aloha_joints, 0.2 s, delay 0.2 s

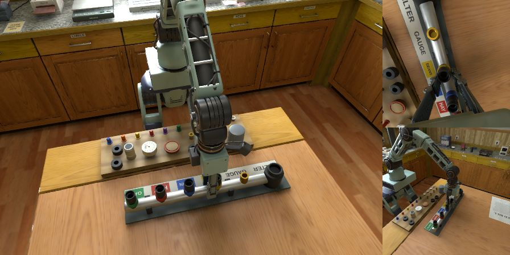R joints 3 41 3 86 -2 52 -89, 596 -8 52, 1 1 -100, 100 0 1, 31. Torso joints 354. Base. Camera 976 -138 694, -69 15 -71, 23 97 -2
[0.059, 0.713, 0.060, 1.508, -0.041, 0.909, -1.555, 0.22, 0.354, 0.000, 0.000, 0.000]

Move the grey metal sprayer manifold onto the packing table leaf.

[0.059, 0.721, 0.061, 1.500, -0.042, 0.914, -1.554, 0.33, 0.354, 0.000, 0.000, 0.000]
